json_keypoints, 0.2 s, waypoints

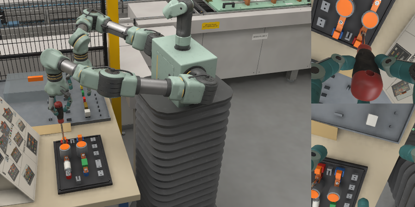R 397 -256 1080, 0 0 -100, -91 42 0, 103, tips 0 -60 146, 52 30 147, -51 30 147. L 550 -91 1098, 0 0 -100, 70 71 0, 25, tips 0 25 146, 17 -9 146, -15 -8 146. Base. Camera 777 1275 2027, -37 -75 -56, -90 43 3
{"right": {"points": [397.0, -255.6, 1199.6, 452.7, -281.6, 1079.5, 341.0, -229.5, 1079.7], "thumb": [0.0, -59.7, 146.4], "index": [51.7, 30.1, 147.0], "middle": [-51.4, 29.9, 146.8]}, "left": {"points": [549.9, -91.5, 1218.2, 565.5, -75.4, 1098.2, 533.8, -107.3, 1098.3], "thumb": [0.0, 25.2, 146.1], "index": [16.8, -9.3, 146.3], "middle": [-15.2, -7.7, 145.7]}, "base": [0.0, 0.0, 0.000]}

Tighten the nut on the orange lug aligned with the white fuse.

{"right": {"points": [397.5, -255.8, 1199.5, 453.4, -281.8, 1079.4, 341.3, -229.5, 1079.6], "thumb": [0.0, -59.8, 146.4], "index": [51.7, 30.1, 146.9], "middle": [-51.7, 30.0, 146.8]}, "left": {"points": [547.7, -90.3, 1214.9, 563.5, -88.1, 1095.0, 533.6, -91.3, 1094.8], "thumb": [1.0, -0.8, 133.2], "index": [-8.1, 13.6, 126.5], "middle": [2.5, 5.0, 134.0]}}
